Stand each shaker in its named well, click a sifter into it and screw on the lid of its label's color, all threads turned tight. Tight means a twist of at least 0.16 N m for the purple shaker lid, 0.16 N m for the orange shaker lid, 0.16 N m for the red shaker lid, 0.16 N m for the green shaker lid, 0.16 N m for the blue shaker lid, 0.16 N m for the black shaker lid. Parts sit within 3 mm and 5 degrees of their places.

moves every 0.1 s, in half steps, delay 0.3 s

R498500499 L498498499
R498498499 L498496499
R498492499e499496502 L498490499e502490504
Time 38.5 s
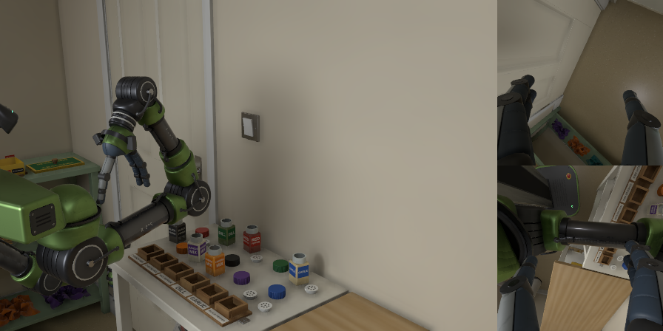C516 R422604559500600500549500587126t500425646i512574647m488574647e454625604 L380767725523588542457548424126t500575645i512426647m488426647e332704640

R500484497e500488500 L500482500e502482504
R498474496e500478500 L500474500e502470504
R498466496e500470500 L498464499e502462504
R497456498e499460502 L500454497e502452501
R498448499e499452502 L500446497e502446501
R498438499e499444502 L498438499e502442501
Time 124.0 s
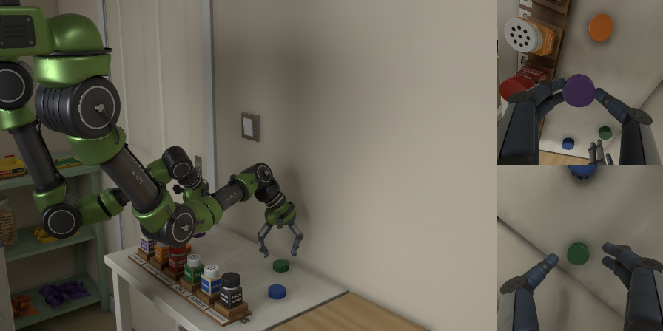C516 R520674618499600499400499499066t500458646i512541646m488541647e449622548 L456661635501600500561500579039t500528645i512472646m488472646e369636598

L365486526499492502500
L384502528500492503500
L409518528502494501500
L442520518
hold
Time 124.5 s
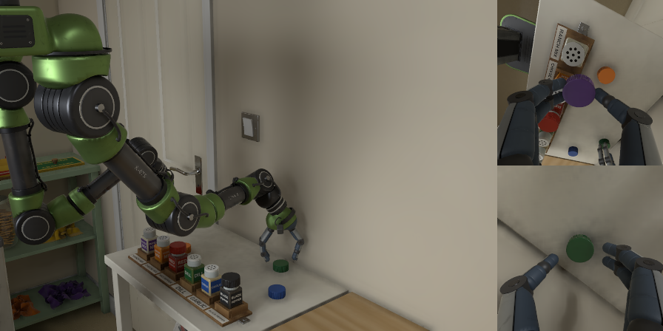C516 R521679622499600500400499501066t500458646i512541646m488541647e452618553 L429656642501600500557500582039t500528645i512472646m488472646e351639593

hold
hold
hold
hold
hold
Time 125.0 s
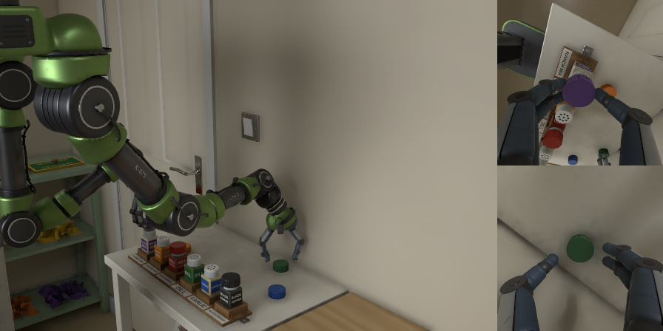C516 R521679622500600500400500501066t500458646i512541646m488541647e452618553 L419659645501600500556500583039t500528645i512472646m488472646e343639589

hold
R500496497
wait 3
R498520496501500498500t500504500i500496500m500496500 L500502500
R498538496t500512500i500488500m500488500 L500508500
R497542495i500488500 L500514500
R497530498t500512500i500488500m500488500 L498518499
Rt500504499i500498500m500497499 L498522499
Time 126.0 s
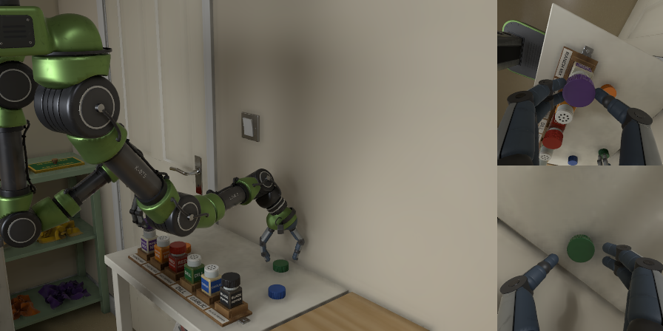C516 R521679622500600500400500501065t500459646i512540646m488541647e452618553 L419659645500600500555500583039t500528645i512472646m488472646e343639589

R498504499t500507498i500495499m500494499 L498524499
Rt500511497i500492498m500491498 L500522497
Rt500513497i500490498m500490498 L500518497
Rt500513497i500490498m500489498 L500512497
Ri500490498
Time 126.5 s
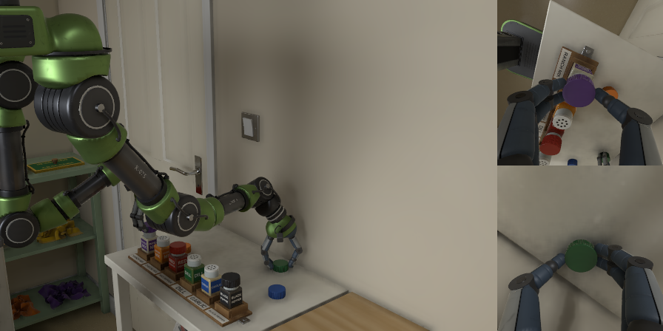C516 R521685622500600500400500501041t500471645i512529647m488529647e452618553 L419663645500600500555500583039t500528645i512472646m488472646e341639588

R500498497
R497494498
R486474492
R471450485500498500500
R446430475500494500500
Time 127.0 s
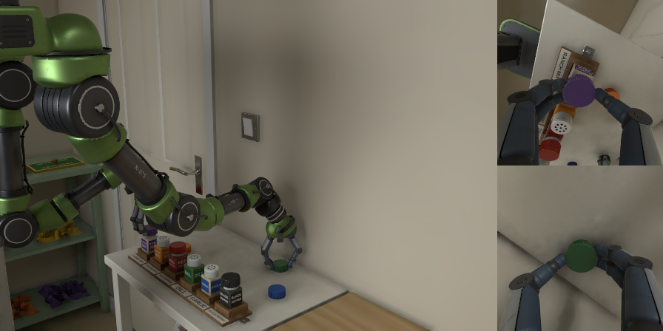C516 R521685622500600500400500501038t500473645i512528646m488528647e452618553 L419665645500600500555500583039t500528645i512472646m488472646e341639587

R423424465500494500500
R405424456500492500500
R395428453500492500500
R390434449
R387440449499494502500
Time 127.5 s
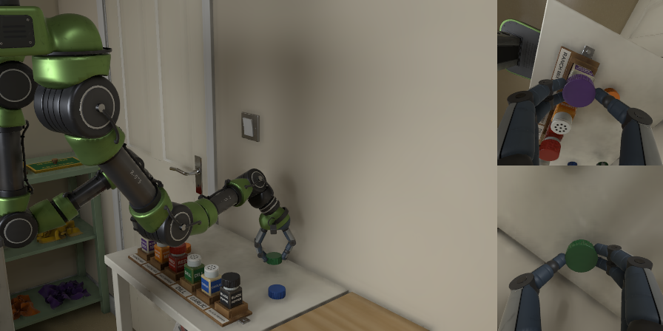C516 R514676619500600500400500499038t500473645i512528646m488528647e446623548 L420665645500600500555500583039t500528645i512472646m488472646e341639587

R384446447499494502500
R382450446499492502500
R381456444499492502500
R381460444499492502500
R381468444499492502500
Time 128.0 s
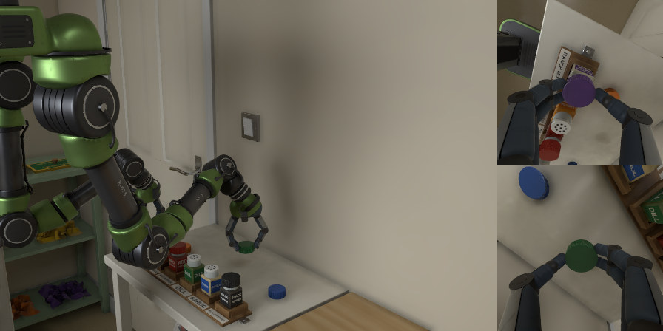C516 R495664610501600501400501495038t500473645i512528646m488528647e434632536 L419665645500600500555500583039t500528645i512472646m488472646e341639587

R382478446499492502500
R398498452499492502500
R420516462
R450520476499494502500
R474514487
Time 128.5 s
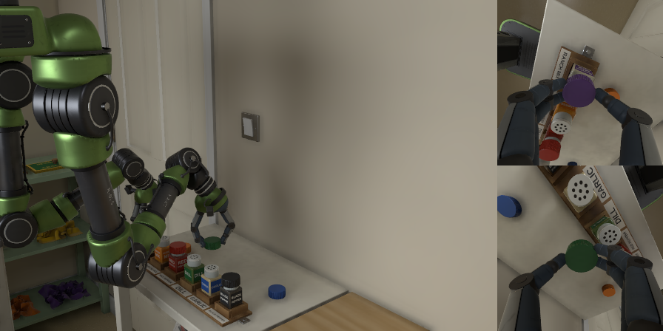C516 R470656599501600501401501489038t500473645i512528646m488528647e423637524 L419665645500600500555500583039t500528645i512472646m488472646e341639587

R491504495500498500500
hold
R498500499 L498502499
hold
hold
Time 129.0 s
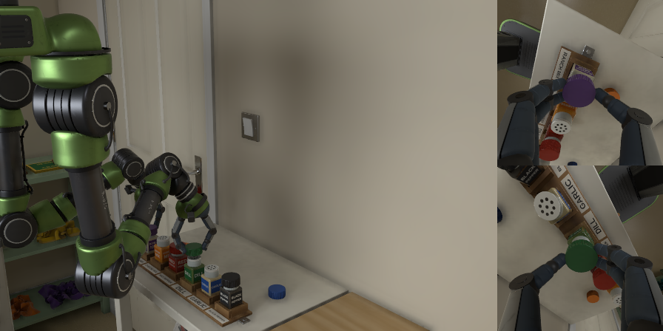C516 R459658594500600500401500486038t500473645i512528646m488528647e419638516 L420665645500600500555500583039t500528645i512472646m488472646e341639588

hold
R498500499
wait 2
R500504500 Lt500494499i500505499m500505499
R500510500 L498500499t500501500i500501500m500501500
R501516498 L498498499t500502500i500498500m500498500
R501520498 L500492500t500503500i500497500m500497500
R500522497 L503472500t500503500i500496500m500496500
R498524499 L510448503t500507500i500492500m500492500
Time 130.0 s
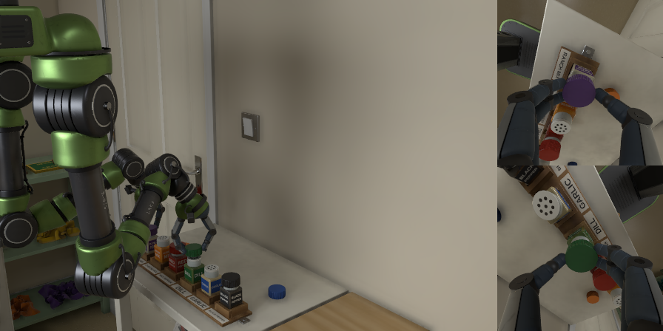C516 R459659594500600500401500486038t500473645i512528646m488528647e419638516 L419665645500600500555500583040t500529645i512471646m488472646e341639588

R498522499 L537442514t500510500i500490500m500490500
R498520499 L572450529
L599472540
L611492544t500503501
L600524541
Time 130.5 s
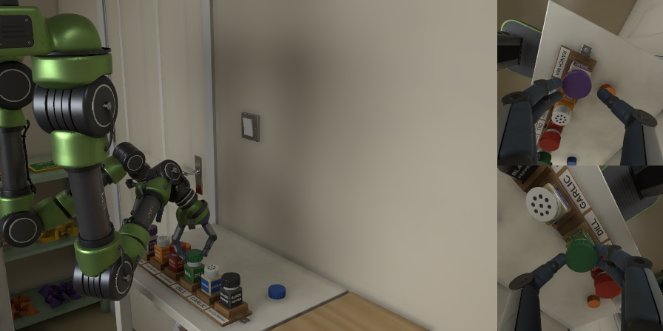C516 R459664594500600500401500486038t500473645i512528646m488528647e419639515 L421659646500600500555499583056t500536645i512464646m488464646e345639590

L582554534500500500500
R498504499 L552586521
L527604511
L509604502
L501590498
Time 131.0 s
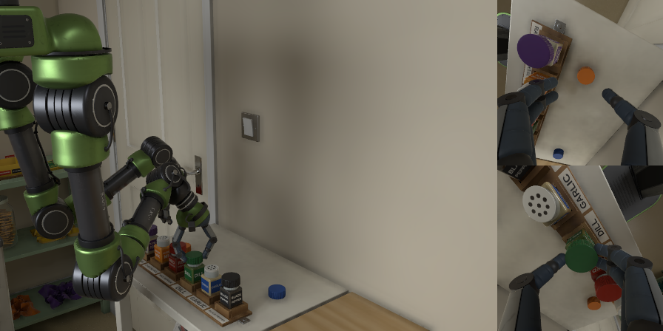C516 R459665594500600500401500486038t500473645i512528646m488528647e419639514 L441659654500600500555500583066t500542646i512459646m488460646e362638600

L498560499
hold
hold
hold
hold
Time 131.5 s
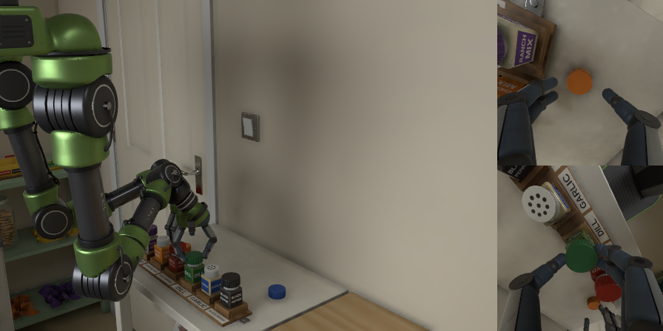C516 R459665594500600500401500486038t500473645i512528646m488528647e419639514 L444676655500600500556500583066t500542646i512459646m488460646e361638599

hold
R498502499t500506499i500494499m500494499
R498500499t500499500i500499500m500499500
Rt500499500i500502500m500502500
R501494498t500498500i500503500m500503500
R507468498t500497500i500504500m500504500
R519440495502498501500t500492500i500508500m500508500
R553430488502496501500t500488500i500511500m500510500
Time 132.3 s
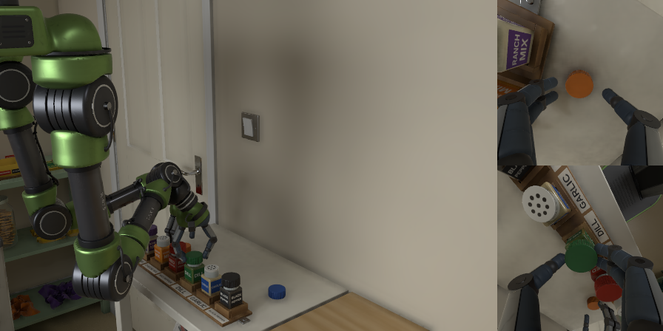C516 R459665594500600500401500486042t500471645i512529646m488529647e419639514 L444679656500600500556500583066t500542646i512459646m488460646e360638599

R586440481500494500500i500508500
R614470475
R629500472500494500500
R632528472500494500500
R632546472500494500500
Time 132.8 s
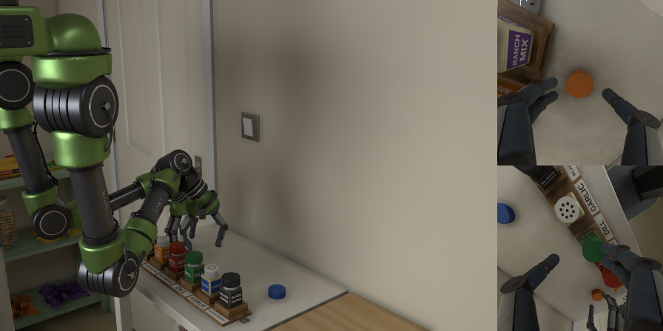C516 R468655593500600501401500483064t500459645i512540646m488540647e421638518 L444679656500600500556500583066t500542646i512459646m488460646e360638599

R626558472500494497500
R623568473500494497500
R619574474500494497500
R614580475501494498500
R594580477
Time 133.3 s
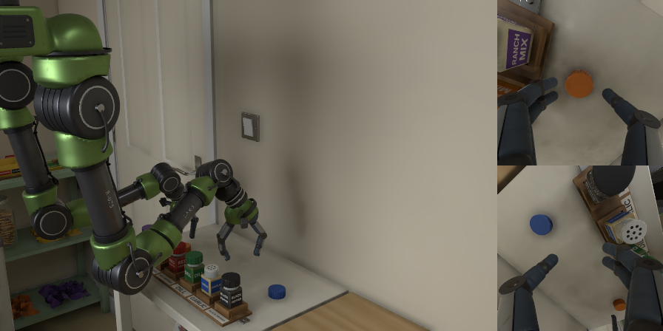C516 R494662587499600500402499479066t500458645i512541646m488541647e427637520 L444679656500600500556500583066t500542646i512459646m488460646e360638599

R572574483501496498500
R543552488
R521528493
hold
R500502500
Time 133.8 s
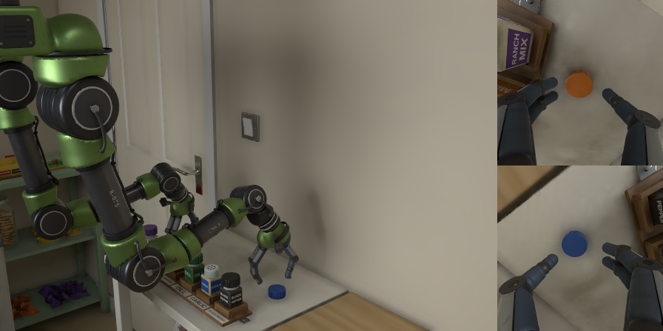C516 R514677583499600500403499476066t500458645i512541646m488541647e434636522 L444679656500600500556500583066t500542646i512459646m488460646e360638599

hold
hold
R497520500t500509500i500492500m500492500 L498520499t500492500i500509500m500508500
R497538500498498499500t500512500i500488500m500488500 L498538499t500488499i500512500m500512500
R497540500t500512500i500488500m500488500 L498542499t500488499i500512500m500512500
R498528499t500501500i500499500m500499500 L498530499t500499500i500501500m500501500
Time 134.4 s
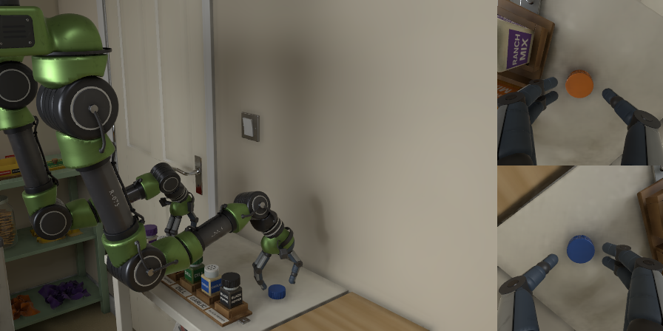C516 R516679583500600500403500476066t500458645i512541646m488541647e435636522 L444679656500600500556500583066t500542646i512459646m488460646e360638599

R498514499501500498500t500505499i500496499m500496499 Lt500496500i500503500m500503500
Rt500510498i500492499m500492499 Li500503500m500503500
Rt500515497i500488498m500488498 Lt500495500i500505500m500505500
Rt500512497 Lt500501500i500505500m500505500
Rt500513497i500489498m500490498 Lt500495499i500503499m500503499
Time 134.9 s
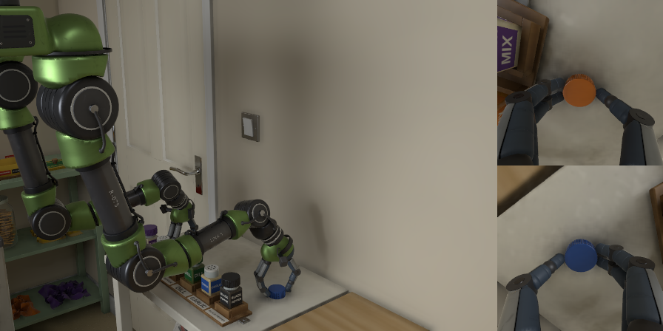C516 R516685583500600500403500475045t500469645i512531646m488531647e434636521 L444685655500600500556500583046t500532645i512469646m488469646e360638598

R498498499 Lt500490497i500506498m500506498
L498498499t500485496i500507498m500508498
R496492499 L498490499i500508498
R488468499500498500500 L498462496i500510498m500510498
R477440497500496500500 L496430492
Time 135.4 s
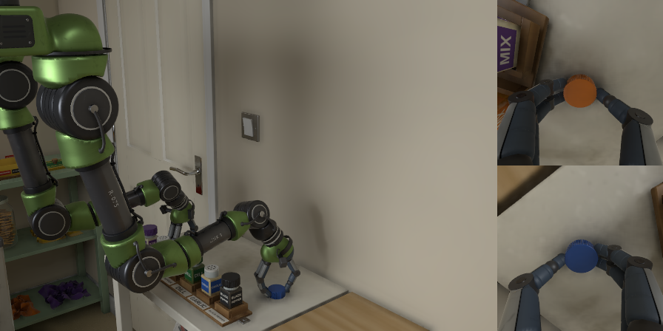C516 R516685583500600500403500475039t500472645i512528646m488528647e434636521 L444685655500600500556500583040t500529645i512472646m488472646e359638598

R455416493500494500500 L492396481500504500500
R432404490500492500500 L485376468500506500500
R410402488500492500500 L477372446500510500500
R396408487500490500500 L465382424499512502500
R386418486499490502500 L457410400499514502500
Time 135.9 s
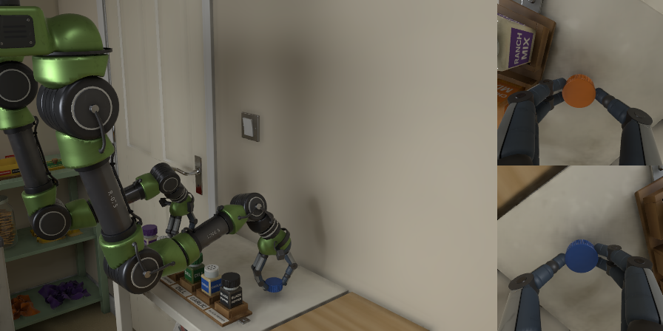C516 R513678583500600500404500474039t500473645i512528647m488528647e433636520 L444677655500600500556500583039t500528645i512472646m488472646e360638598

R379428486499490502500 L451444385499516502500
R373442484499490502500 L453486392499516502500
R373456484499488502500 L461516411497514500500
R389486486500488503500 L473524443497510500500
R413510487500490503500 L485518470
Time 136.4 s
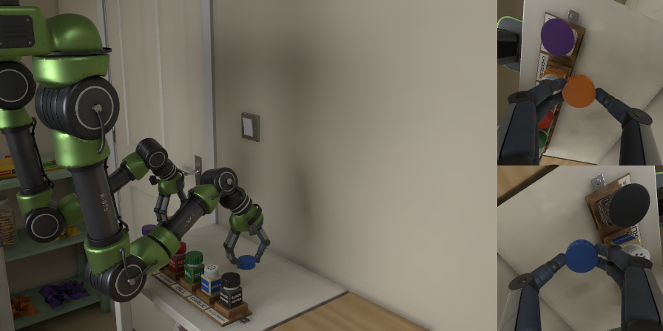C516 R493661581501600500405501467039t500473645i512528647m488528647e424638514 L438656640500600501562500578039t500528645i512472646m488472646e356639595

R445520492
R472514496500496500500
hold
hold
hold
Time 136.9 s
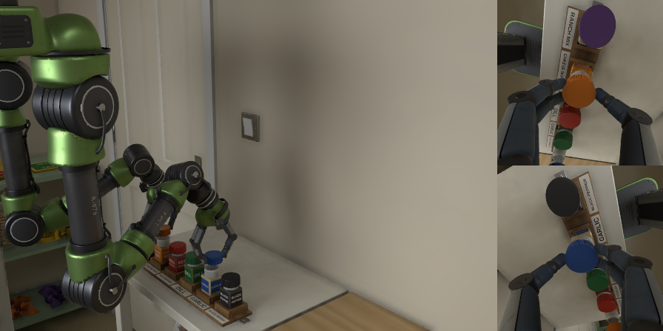C516 R473658578500600500408500461039t500473645i512528647m488528647e416639505 L433658628500600500567500574039t500528645i512472646m488472646e346639591

hold
hold
R501506498 L498504499
R503512500 L500512500
R501518498 L500518500
R501520498 L497522500
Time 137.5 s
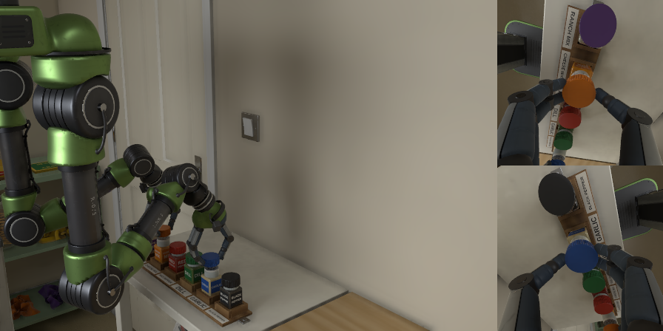C516 R472659578501600500408500460039t500473645i512528647m488528647e415639504 L433659628500600499567501574039t500528645i512472646m488472646e346639591

R500524497 L497524500
R498526499 L498524499
R498524499 L498522499
R498518499 L498518499
R498512499 L498512499
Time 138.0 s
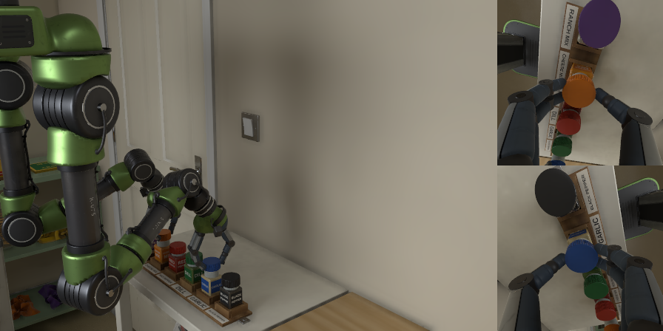C516 R472662578500600500408500460039t500473645i512528647m488528647e415639503 L433663628500600499567501574039t500528645i512472646m488472646e345639591

hold
hold
hold
R498500499t500506499i500494499m500495499 L498500499t500494499i500505499m500505499
R498496499t500499500i500500501m500500501 L498496499t500499500i500500501m500500501
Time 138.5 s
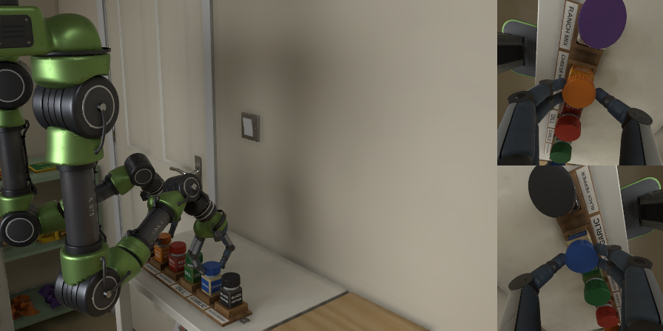C516 R472665578501600500408501460038t500472645i512528646m488528647e414639502 L433665628500600499567501574039t500528645i512472646m488472646e344639590

R498490499t500499500i500502500m500502500 L498488499t500501500i500498500m500498500
R498484499t500498500i500503500m500503500 L498482499t500502500i500497500m500497500
R498484499t500497500i500504500m500504500 L498484499501500498500t500504500i500496500m500496500
Rt500492500i500507500m500507500 Lt500508500i500493500m500492500
Rt500490500i500508500m500508500 Lt500509500i500492500m500492500
hold
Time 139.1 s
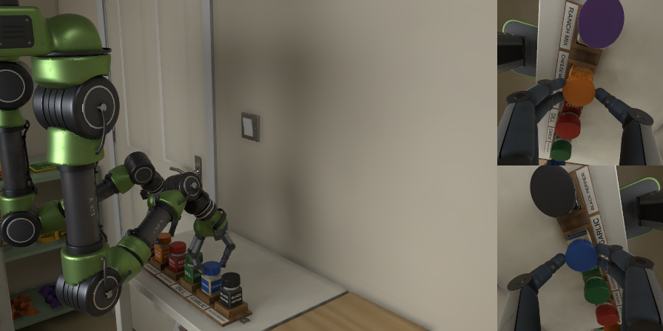C516 R473664578500600500408500460044t500470645i512531647m488531647e414639502 L433664628500600499567501574044t500530645i512470647m488470647e344639591

L498498499
hold
R498498499
R498492499e502492501 L498492499e502492501
R498480499e502480501 L498480499e502480501
R498464499e502464501 L498462499e502464501
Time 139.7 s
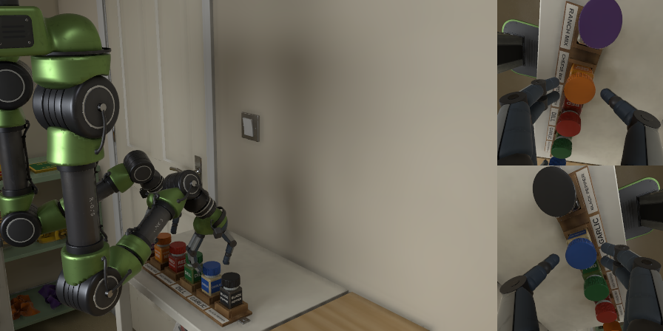C516 R472663578500600500408500460062t500460645i512539647m488539647e414639502 L433663628500600500567500574061t500540645i512462647m488462647e344639591

R498448499e500452503 L498446499e504452501
R498432499e503446505 L498432499e506446502
R498430499e503444505 L498432499e506444502
R498434499e502444504 L498436499e504444501
R498444499e502444501 L498444499e502444501
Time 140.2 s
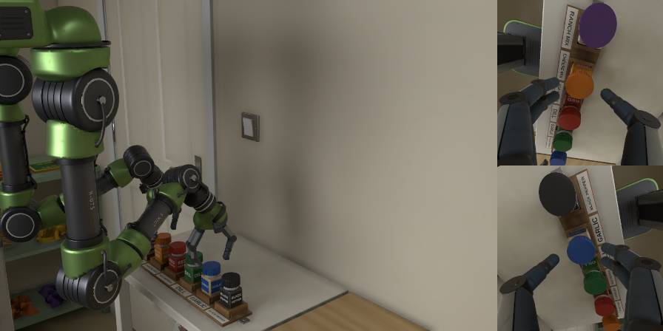C516 R472658578500600500408500460062t500460645i512539647m488539647e414635503 L433658628500600500567500574061t500540645i512461647m488462647e344635591

R498446499e500444500 L498446499e500444500
R498446499e500444500 L498446499e500444500
R498442499e502444501 L497442498e502444501
R498442499e502444501 L497442498e500444500
R498442499e502444501 L498442499e500444500
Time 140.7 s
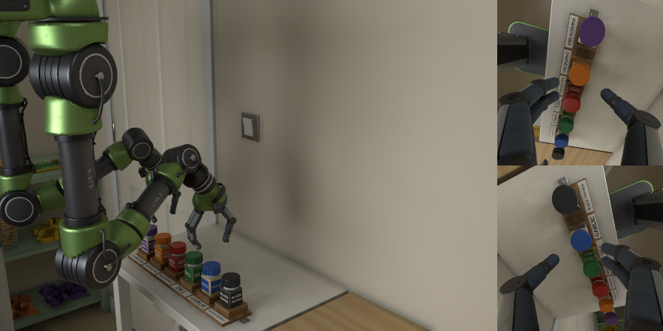C516 R472646578500600500408500460062t500460645i512539647m488539647e415624503 L433646628500600500567500574061t500540645i512461647m488462647e345624591

R498444499e500444500 L498444499e500444500
R498446499e500444500 L498446499e500444500
R498450499e498444499 L498450499e498444499
R498460499e498446496 L498460499e496446499
R498474499e498462496 L498474499e496462499
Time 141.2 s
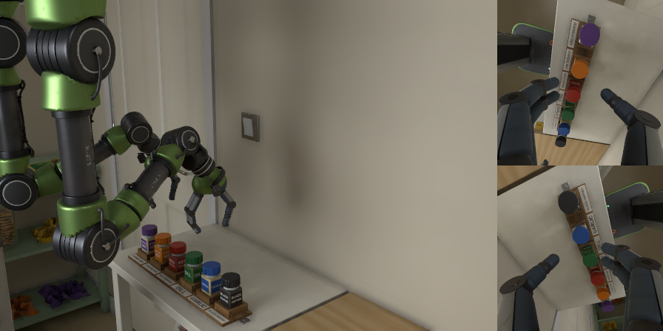C516 R472634578500600500408500460062t500460645i512539647m488539647e415613503 L433634628500600500567500574061t500540645i512461647m488462647e345613591

hold
hold
hold
hold
B498500500
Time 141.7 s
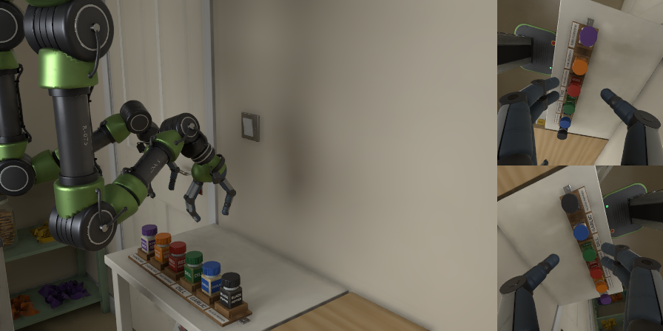C516 R473628578500600500408500460062t500460645i512539647m488539647e414603502 L433627628500600500567500574061t500540645i512461647m488462647e344603591

B489500500
B474499500
B459499500
B449499500
B443499501
B441499501
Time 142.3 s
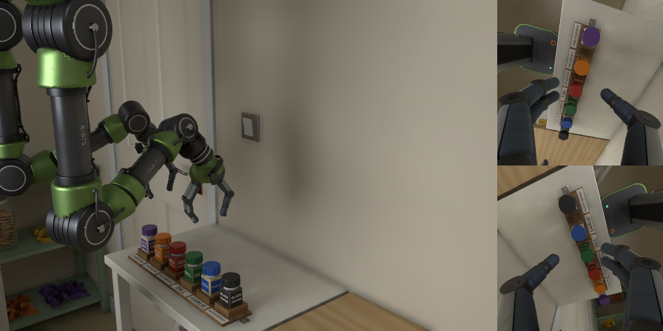C516 R470628576500600500408500460062t500460645i512539647m488539647e410603499 L430628626500600499567501574061t500540645i512461647m488462647e340603587

B445499500
R508502506 B454500500
B466500501
B480500500
hold
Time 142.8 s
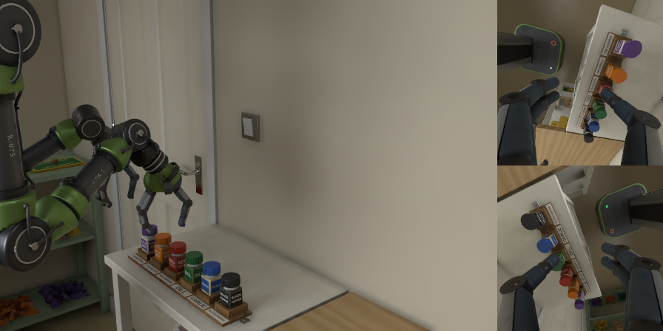C516 R447627557501600500408501460062t500460645i512539647m488539647e388603480 L407627607501600500567500574061t500540645i512461647m488462647e317603568

hold
L505502504
hold
hold
hold
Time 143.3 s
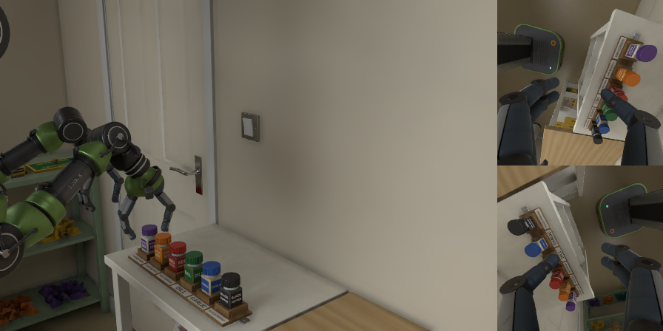C516 R438627550501600500408501460062t500460645i512539647m488539647e380603475 L398627600501600500567500574061t500540645i512461647m488462647e310603562

hold
hold
hold
hold
hold
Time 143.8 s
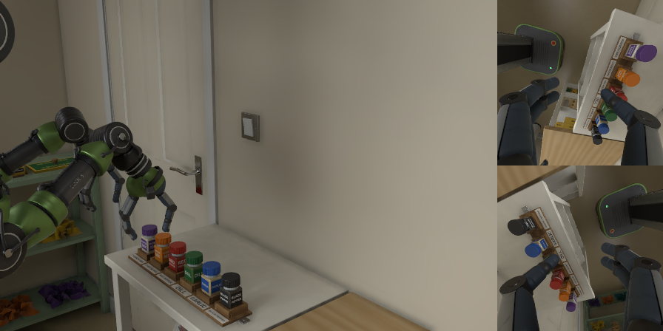C516 R438627550501600500408501460062t500460645i512539647m488539647e380603474 L398627600500600500567500574061t500540645i512461647m488462647e310603562

hold
hold
R525516504499508502500 L503502500495454503500
R556534513498514506500 L513508503487410507500
R586552520497518508500 L527516508464380513500
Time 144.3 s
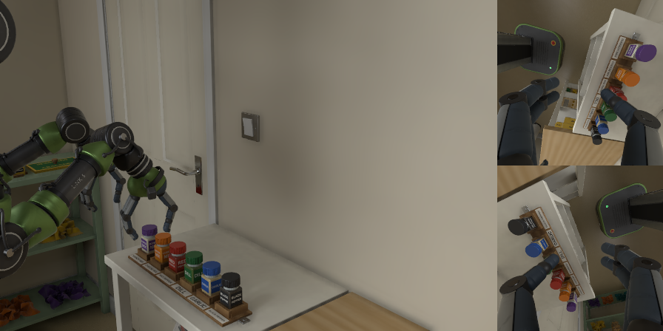C516 R438627550500600500408500460062t500460645i512539647m488539647e380603474 L398627600500600500567500574061t500540645i512461647m488462647e310603562

R600562525497518510500 L537522514445372515500
R607566526497516510500 L545528520428372507500
R605566525497514510500 L550530521427370496500
R604564523498512509500 L554536519441364487500
R602562522498512509500 L559540516461358485500t500500501
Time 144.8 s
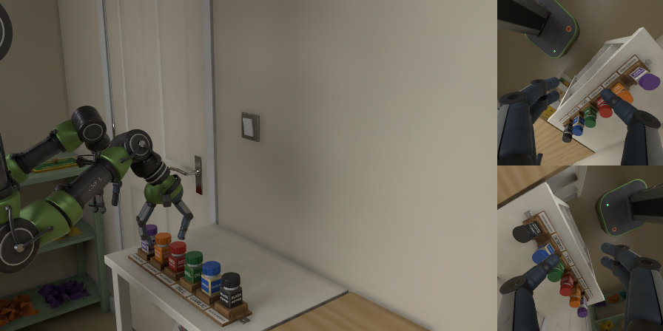C516 R449634553496600499406496467062t500460645i512539647m488539647e385603482 L401630600499599483520517597061t500540645i512461647m488462647e322603567

R602562522498514509500 L566546514479352488500
R604562521498514509500 L573548514489350491500
R599560520498518509500 L578552514497348495500
R586552517499518507500 L578552514498348496500
R559534513501514506500 L575548511501346498500
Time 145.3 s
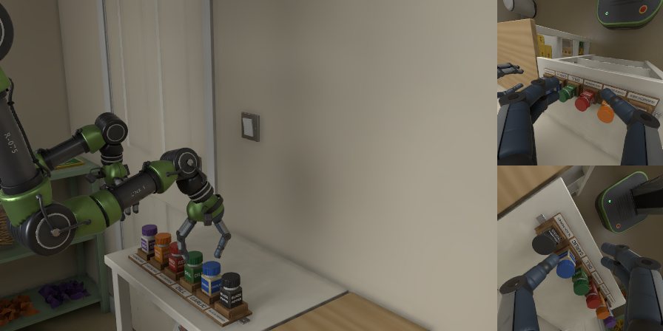C516 R470647558488599497404488477062t500460645i512539647m488539647e399600494 L414637603536585462442552563062t500540646i512461647m488462647e330601573

L571544510500346500500
R509504502500504500500 L565540508497346508500
L562536508490348513500
L555532508480350520500
L551526510467354522500
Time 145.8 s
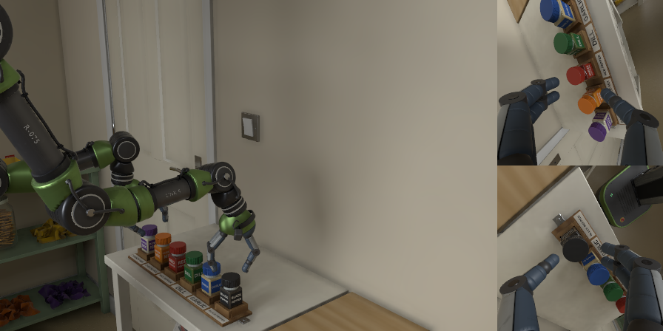C516 R485657561482598498403482487062t500460645i512539647m488539647e412594503 L431647607553584512418554482062t500540646i512461647m488462647e335600572

L543522511454358520500
L534516512446360513500
L524512509452356503500
L518508506462354496500
R494496498 L512506504479350494500
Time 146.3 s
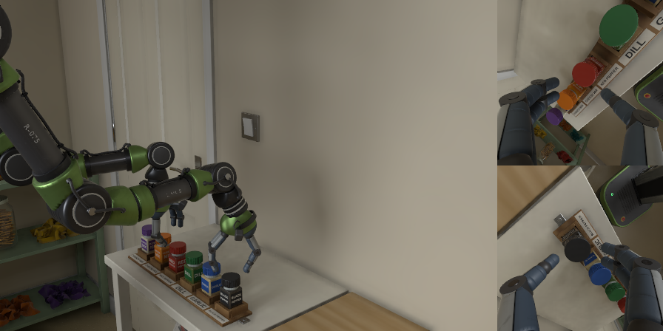C516 R486657561483598498402483487062t500460645i512539647m488539647e412594504 L442654610513593536471538412062t500540646i512461647m488462647e357591578

L508504503491348495500
L506502499497348498500
L504500498500356497500
L504500498500396497500
L502498497501440496500
